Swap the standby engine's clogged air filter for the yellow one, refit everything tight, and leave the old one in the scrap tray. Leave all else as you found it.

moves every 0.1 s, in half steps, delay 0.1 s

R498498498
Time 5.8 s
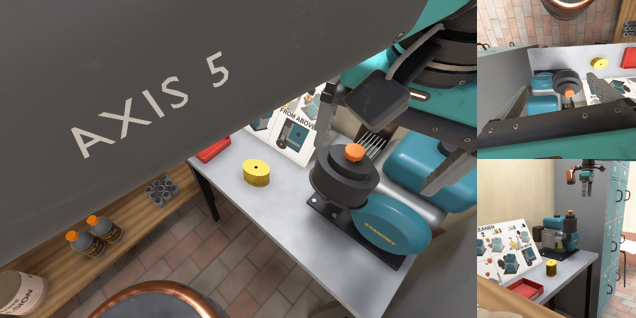C554 R534560290500600500419500559110

R502502510500506500500
R509508525500518500500
R517514544500530500500
R522520559500540500482
R526520568500548500500
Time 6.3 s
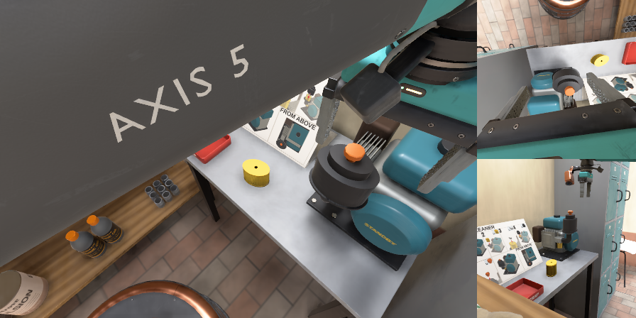C554 R536562294500600500425500566110

R529522574500552500466
R530520576500552500500
R530516578500552498485
R528508576502550498500
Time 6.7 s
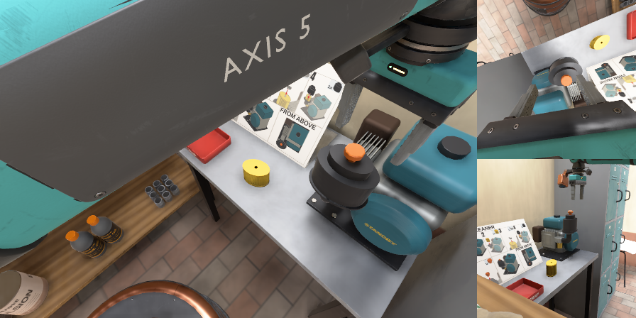C554 R541566305499600500446500584064

R527500572502548498491
R518494547502544500500
R505496513500540500500
R491512487500540500500
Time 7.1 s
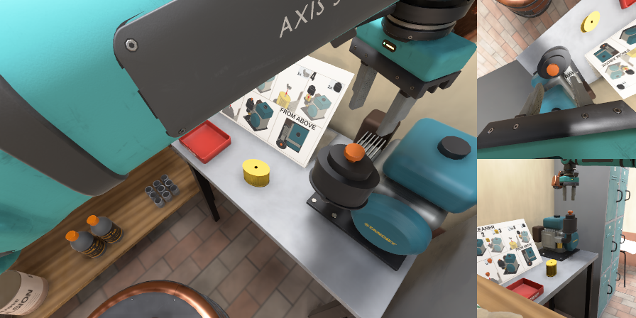C554 R545566315500600500469500595051

R484536473500544500500
R487554476500544500500
R491560486500540500500
R494548493500530500500
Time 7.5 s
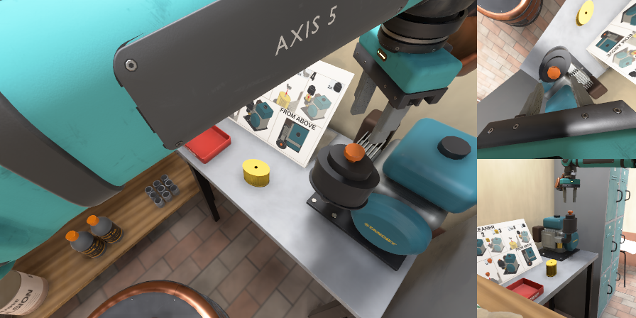C554 R543572312500600500491500600051

hold
hold
hold
R498498498
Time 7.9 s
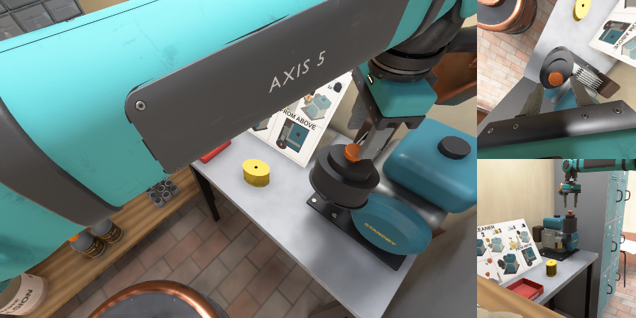C554 R543577312500600500502500600051

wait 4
R496496499
hold
R496494499
R496496499
hold
hold
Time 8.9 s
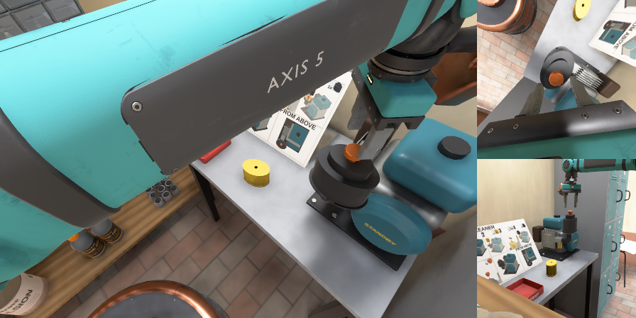C554 R543576312500600500501500600051

R498510498
R498524498500500498497
R500538498
R498542498500500500495
R498540498
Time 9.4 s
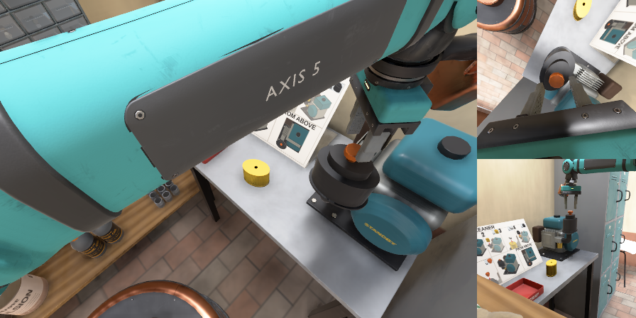C554 R543580311500600500501500600044

R498536498
R498524498
hold
hold
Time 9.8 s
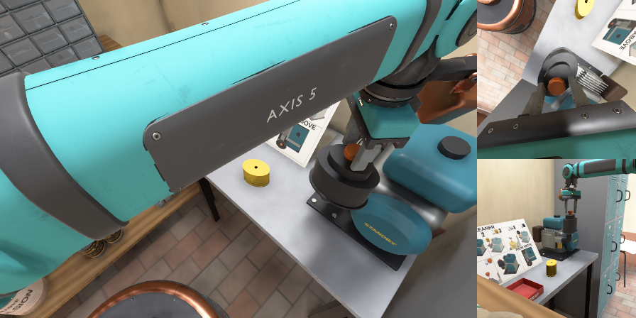C554 R543586311500600500501500600044

R498500498500500498474
hold
hold
hold
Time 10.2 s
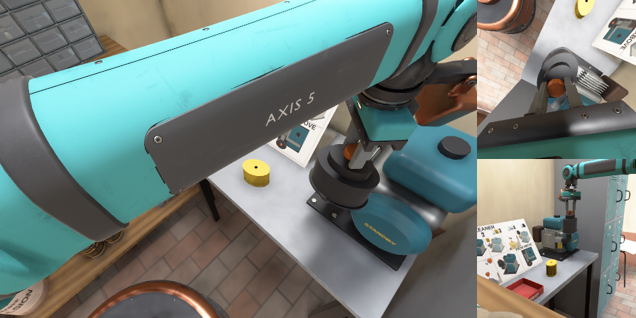C554 R543586311500600500501500600030

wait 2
R498498498500458500500
R498498498500416500500
R498498498500380500500
R498498498500364500500
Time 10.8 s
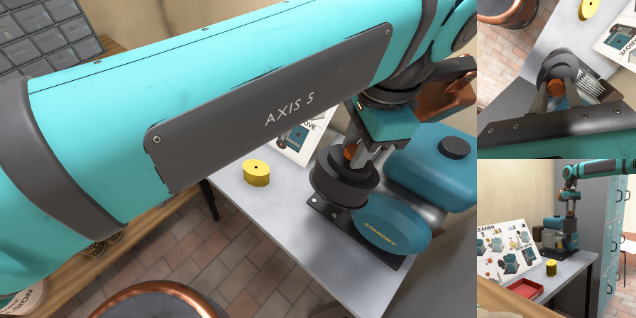C554 R543586311500600500478500598030

R498498498500360500500
R498498498500358500500
R498498498500358500500
R496498499500358500500
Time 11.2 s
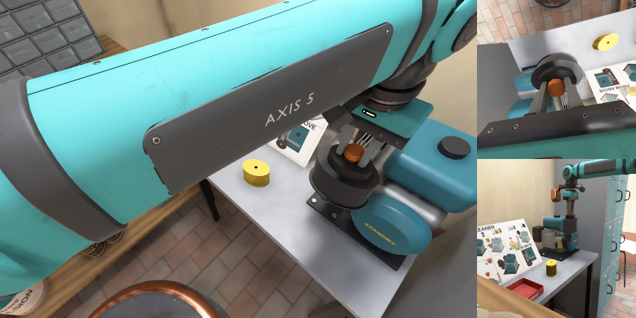C554 R543586311500600500417500556030

R496498499500358500500
R496498499500360500500
R496498499500360500500
R496498499500358500500
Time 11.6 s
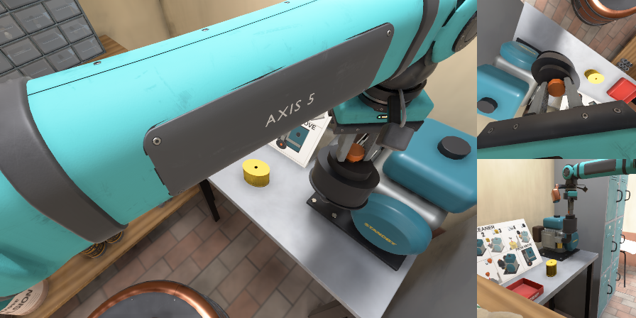C554 R543586311500600500401500484030

R496498499500358500500
R496498499500358500500
R496498499500358500500
R496498499500358500500
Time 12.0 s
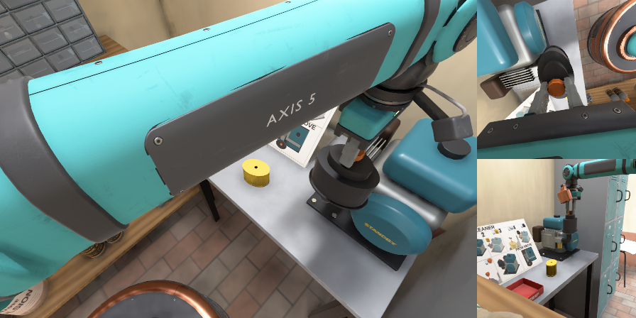C554 R543586311500600500440500420030

R496498499500358500500
R496498499500366500500
R496498499500400500500
hold
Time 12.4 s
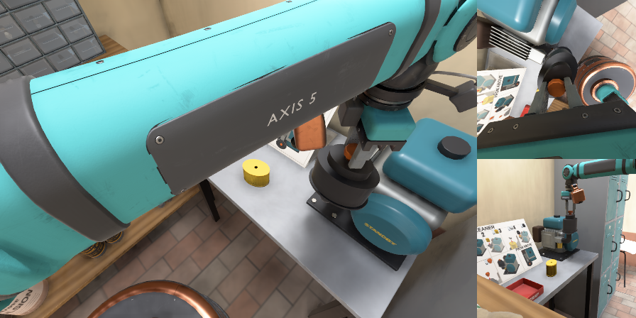C554 R543586311500600500510500400030

hold
hold
hold
hold
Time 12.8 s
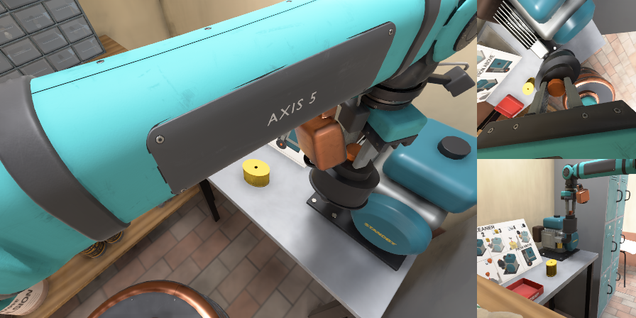C554 R543586311500600500527500404030

R498498498
hold
hold
hold
R498498498500500500500
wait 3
R498498498500500500515
R498498498500500500511
hold
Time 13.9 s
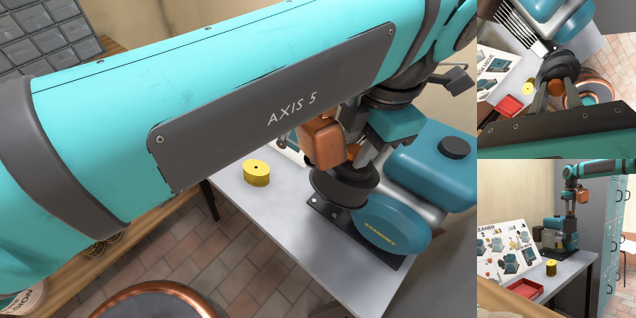C554 R543586311500600500527500404044

hold
hold
R496496501500528500500
R496498499500572500500
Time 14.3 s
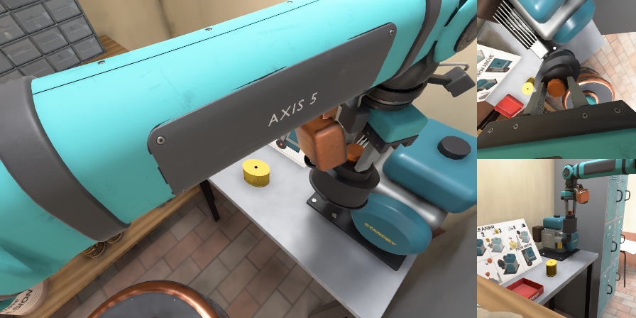C554 R543586311500600500525500403041

R496498499500612500500
R496498499500636500500
R496496499500646500500
R498496500500650500500
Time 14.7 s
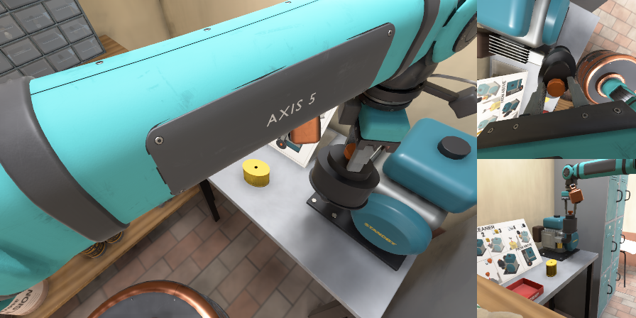C554 R543586311500600500462500408041

R498496498500650500500
R498498500500650500500
R498498498500650500500
R498498498500650500500
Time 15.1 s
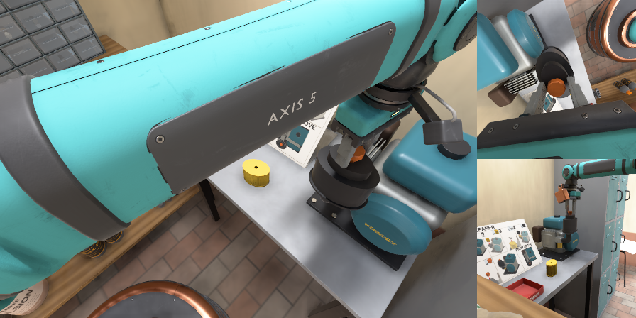C554 R543586311499600500407499464041

R498498498500650498500
R498498498500650498500
R496498501500650498500
R496496501500650498500
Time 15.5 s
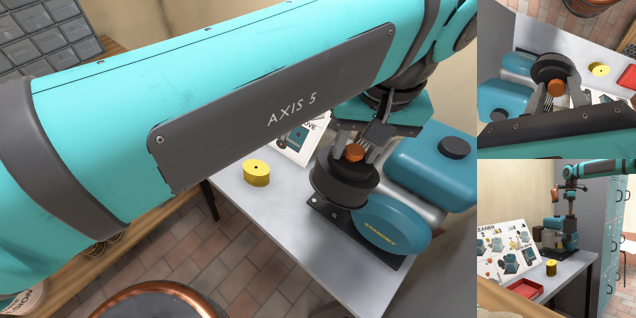C554 R543586311500600500409500542041

R498496500500650500500
R498496498500650500500
R498498498500650500500
R498498498500650498500
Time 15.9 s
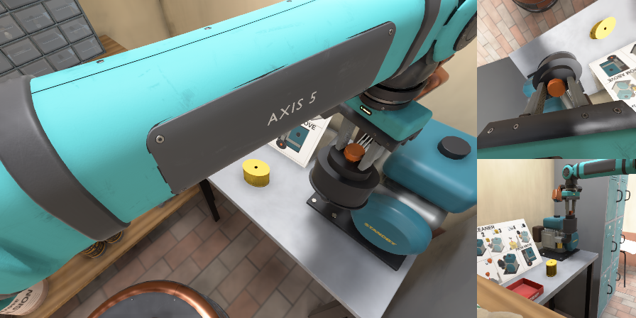C554 R543586311499600500468500595041

R498498498500652498500
R498498500500652498500
R498498500500650500500
R498498500500650500500
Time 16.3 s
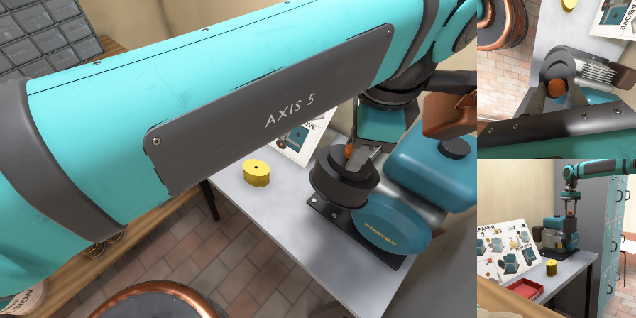C554 R543586311500600500547500588041

R498498498500650500500
R496496499498650500500
R496496499498650500500
R498496500500650500500
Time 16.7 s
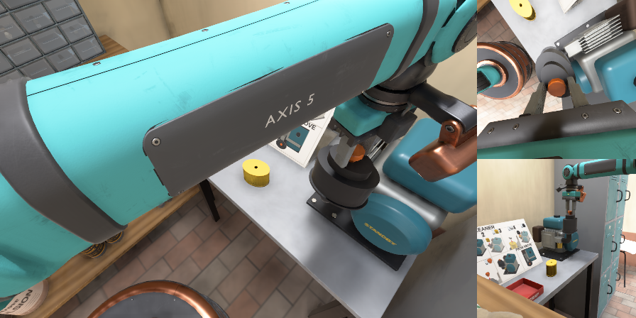C554 R543586311500600500596500527041

R498498500500650500500
R498498500500650500500
R498498498500622500500
R498498498500578500500
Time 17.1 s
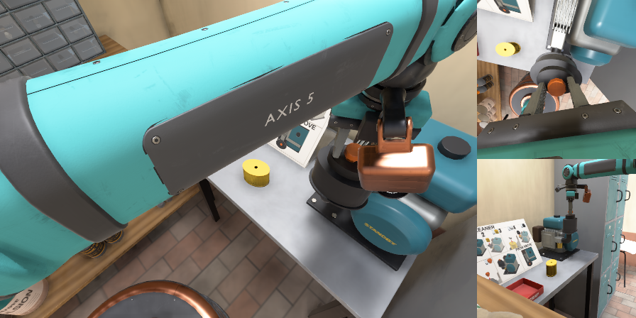C554 R543586311500600500587500451041

R498498498500538500500
R498498498500514500477
hold
hold
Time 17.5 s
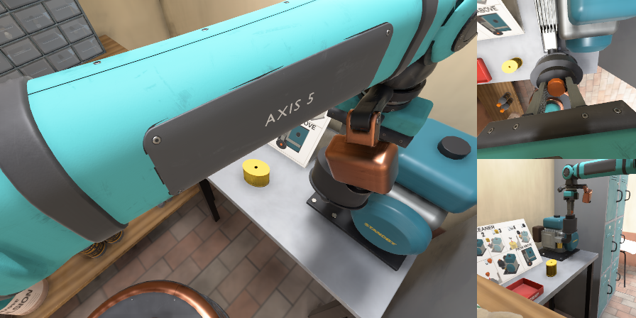C554 R543586311500600500578500437030

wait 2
R498496500500472500500
R498496500500428500500
R498496500500386500500
R498496500500362500500
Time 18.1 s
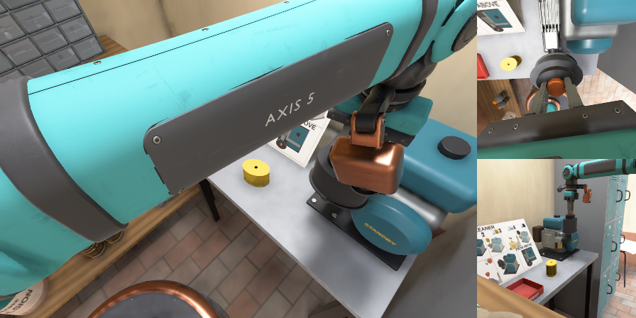C554 R543586311500600500589500454030

R498496500500354500500
R496496501500352500500
R496496501500350500500
R496496501500350500500
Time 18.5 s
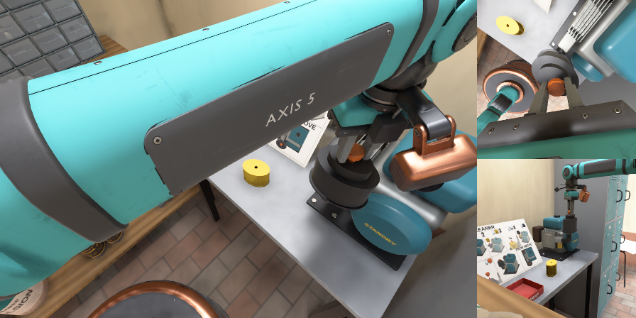C554 R543586311500600500596500529030

R496496501500350500500
R496496499500350500500
R496496499500350500500
R496496499500350500500
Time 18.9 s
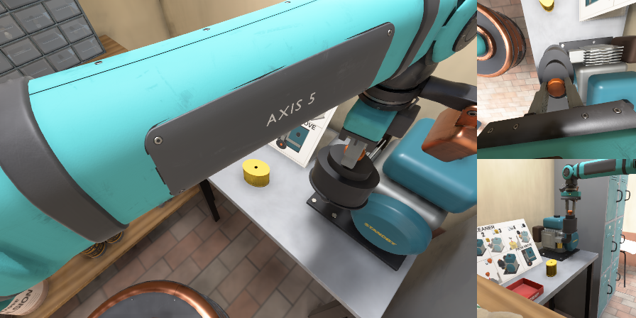C554 R543586311500600500546500589030

R496496499500350500500
R496496499500350500500
R496496499500348500500
R496496499500348500500
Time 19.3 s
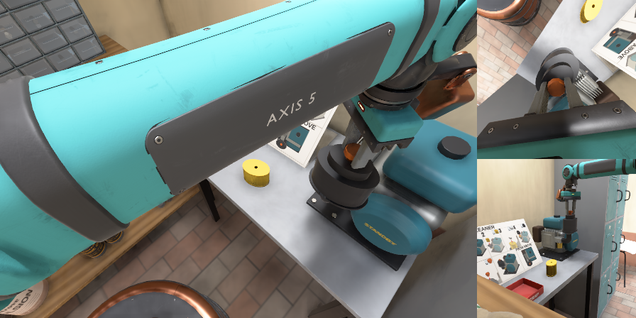C554 R543586312500600500467500594030

R496496499500350500500
R496496499500350500500
R495496497500350500500
R495496497500350500500
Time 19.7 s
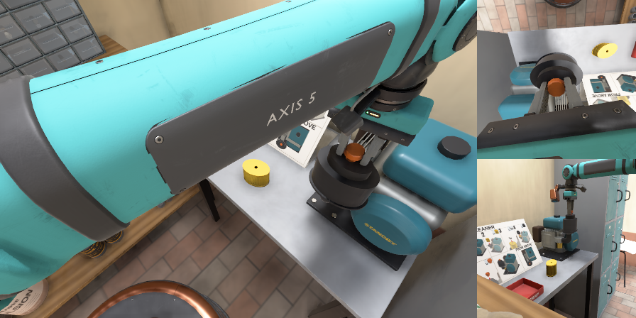C554 R543586312500600500409500541030

R495496497500350500500
R495496497500350500500
R495496497500350500500
R497496496500350500500
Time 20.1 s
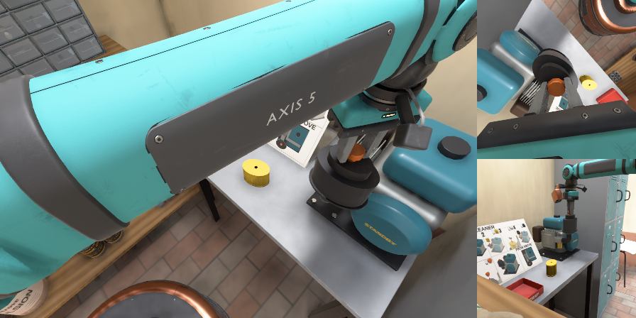C554 R543586312500600500407500463030

R497496496500350500500
R498496498500350500500
R498496498500350500500
R498496498500350500500
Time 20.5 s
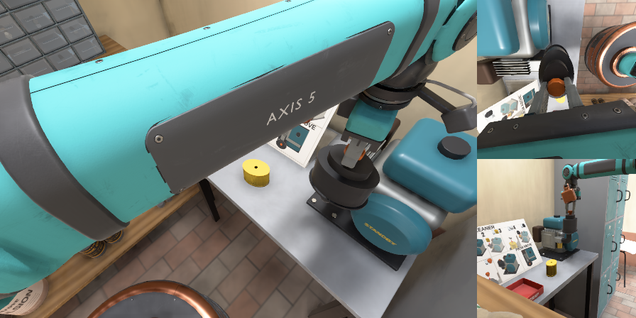C554 R543586312500600500463500407030

R498496498500376500500
R498496498500420500500
hold
hold
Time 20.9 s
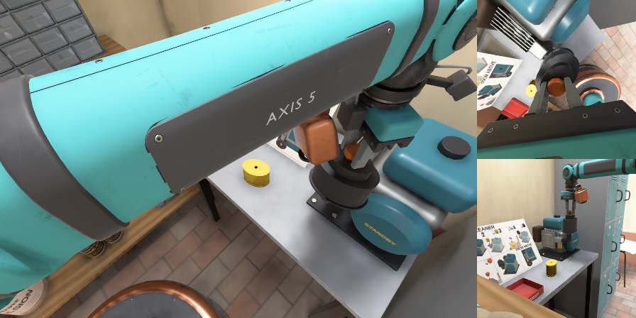C554 R543586311500600500523500403030

hold
hold
R498496498500500500514
R498496498500500500511
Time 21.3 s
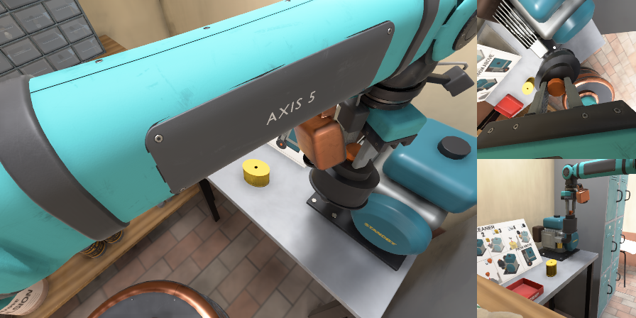C554 R543586311500600500526500404030

hold
hold
hold
R498498500500528500500
R498498500500572500500
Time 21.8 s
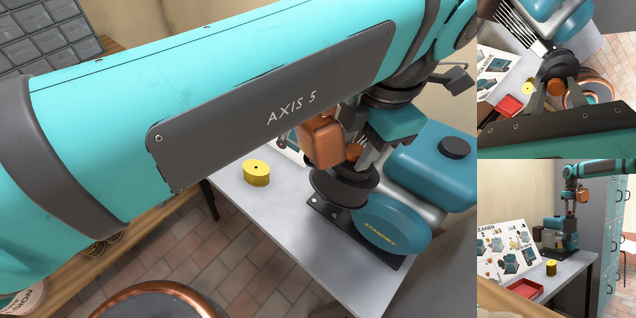C554 R543586311500600500526500403041

R498498500500612500500
R498498498500636500500
R498498498500646498500
R498498498500650498500
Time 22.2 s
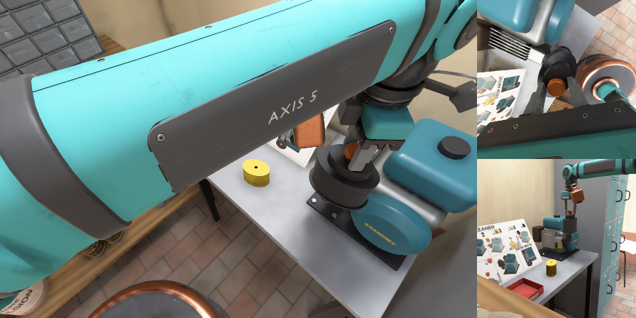C554 R543586311499600500471500404041

R498498498500650498500
R496498499502650500500
R496498499502650500500
R498496500502650500500
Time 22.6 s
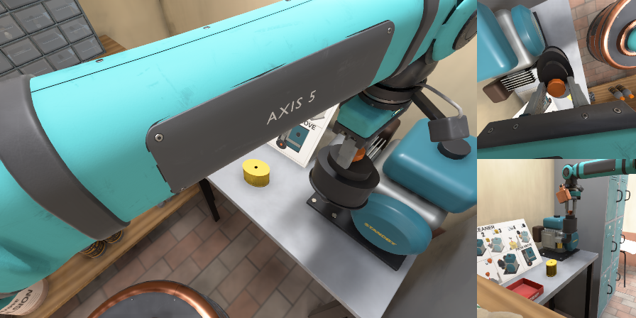C554 R543586311500600500411500455041

R498496500500650500500
R498496500500650500500
R498498498500650500500
R498498498500650498500
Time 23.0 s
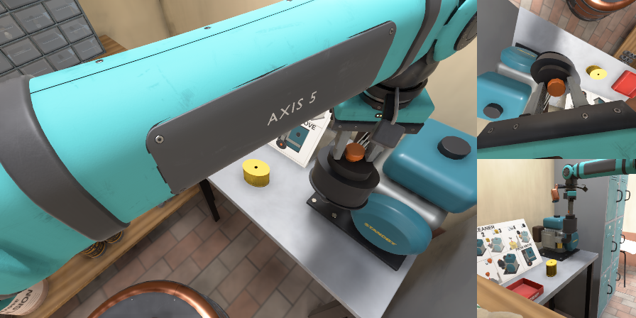C554 R543586311499600500406499533041

R498498498500650498500
R498498498500650498500
R496498501500650500500
R498496500500650500500
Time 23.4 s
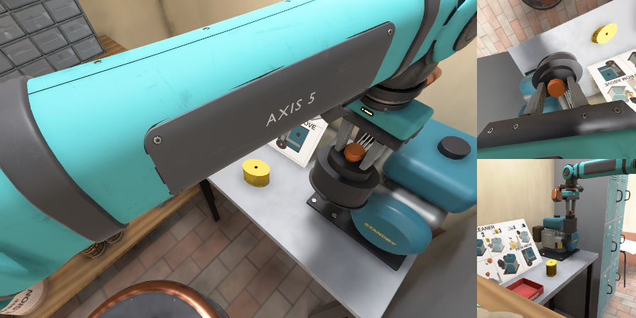C554 R543586311500600500459500591041

R498496500500650500500
R498496498500650500500
R498498498500650500500
R496498499498650500500
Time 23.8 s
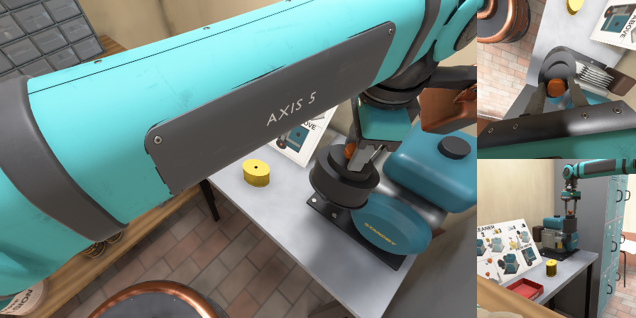C554 R543586311500600500537500593041

R498498500498650500500
R498498500498650500500
R498498500500650500500
R498498498500650500500
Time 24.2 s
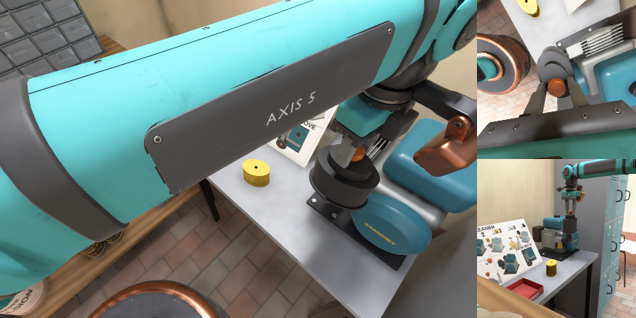C554 R543586311500600500593500537041

R496498499500650500500
R498496498500650500500
R498496498500624500500
R498496500500580500500
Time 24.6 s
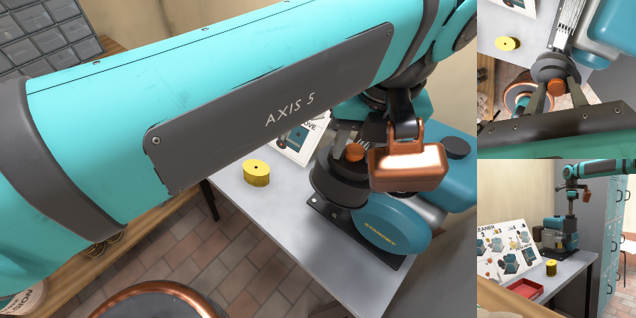C554 R543586311500600500591500459041

hold
R498498500500512500477
hold
hold
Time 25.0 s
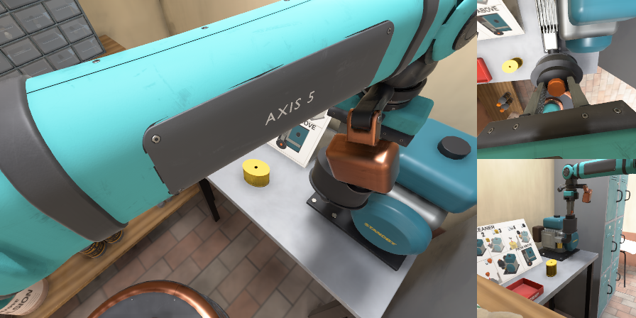C554 R543586311500600500578500438031

hold
hold
R496498499500472500500
R496498499500428500500
R496498499500388500500
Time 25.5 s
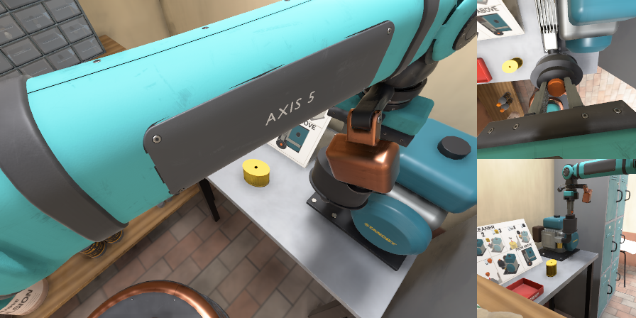C554 R543586311500600500582500442030

R496498499500364500500
R496498499500354500500
R496498499500350500500
R496498499500348500500
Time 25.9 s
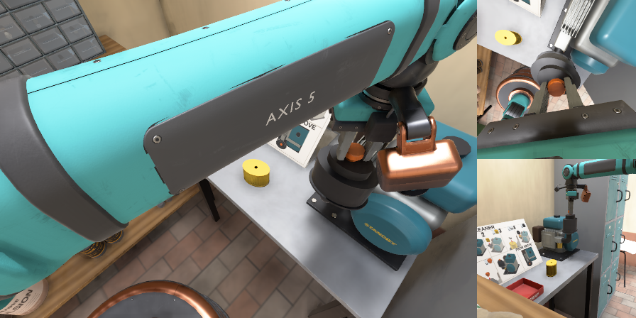C554 R543586311500600500600500509030

R496498499500348500500
R496498499500348500500
R496498499500348500500
R496498499500350500500
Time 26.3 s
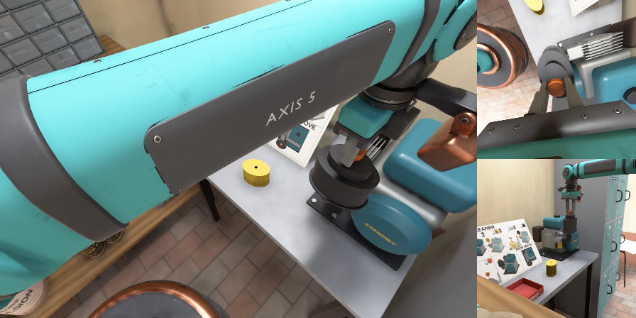C554 R543586311500600500562500578030

R496498499500350500500
R496498499500350500500
R496498499500348500500
R496498499500348500500
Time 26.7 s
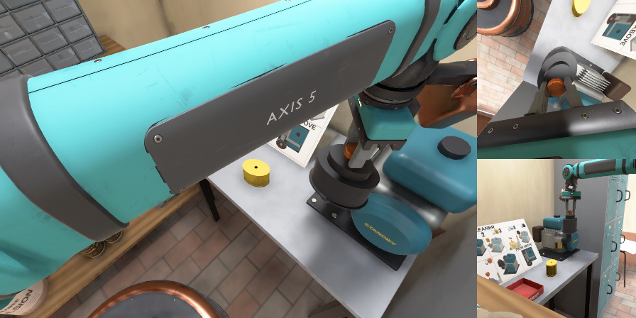C554 R543586311500600500487500599030

R496498499500348500500
R496498499500348500500
R496498499500348500500
R496498499500348500500
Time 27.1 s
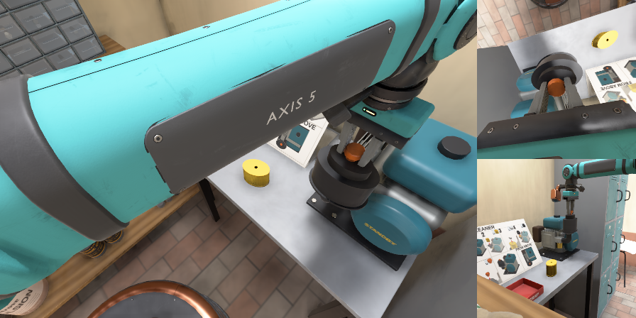C554 R543586311500600500419500559030

R496498499500348500500
R496498499500348500500
R496498499500348500500
R496498499500348500500
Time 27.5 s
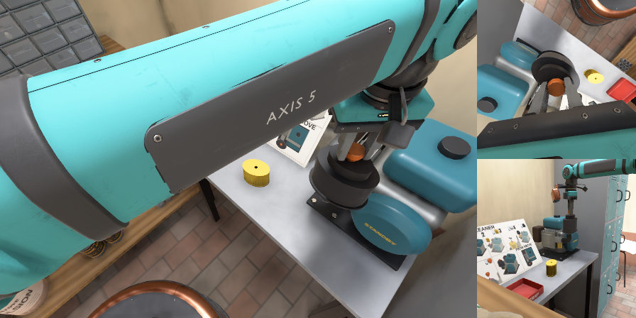C554 R543586311500600500402500482030

R496498499500350500500
R496498499500350500500
R496498499500350500500
R496498499500348500500
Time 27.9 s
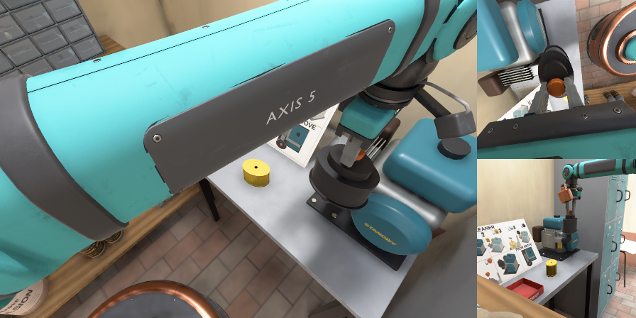C554 R543586311500600500445500417030

R496498499500350500500
R496498499500376500500
R496498499500420500500
hold
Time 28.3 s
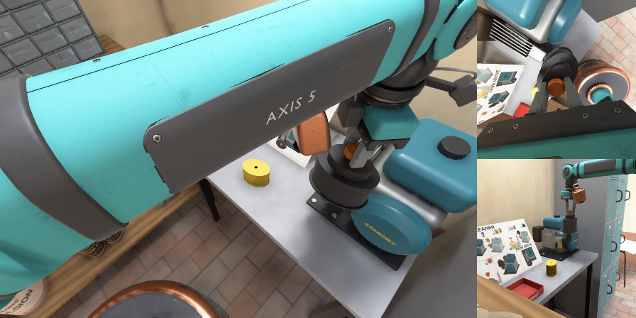C554 R543586311500600500516500401030

hold
hold
hold
R496498499500500500514
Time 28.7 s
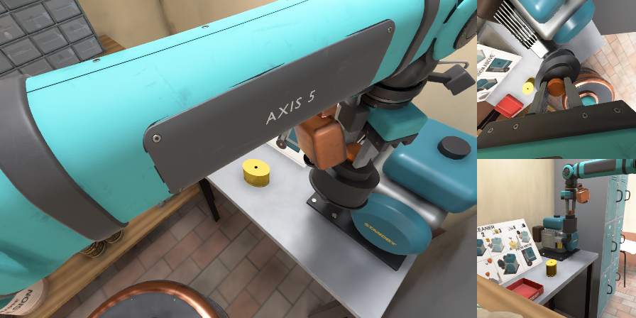C554 R543586311500600500527500404030

R496498499500502500511
hold
R498498500500530500500
R498498500500572500500
